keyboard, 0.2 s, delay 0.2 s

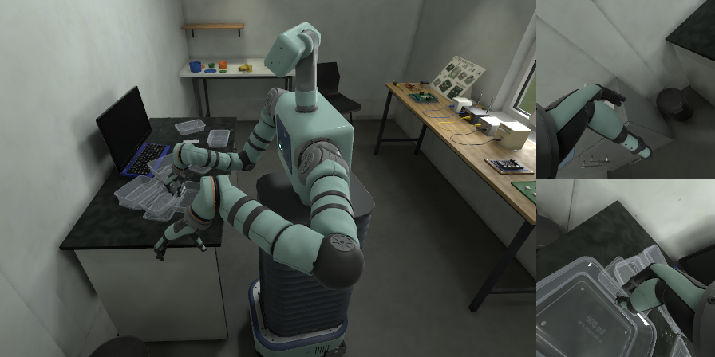R -369 769 980, 21 98 -1, -97 21 14, 0, tips 12 34 104, 17 43 105, 4 43 105. L -210 578 511, 0 100 1, 98 0 20, 81, tips 13 10 103, 18 -89 104, 3 -90 105. Base. Camera 881, 0 57 82, 100 0 0

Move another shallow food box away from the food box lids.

R> d5 f11 w33 q2
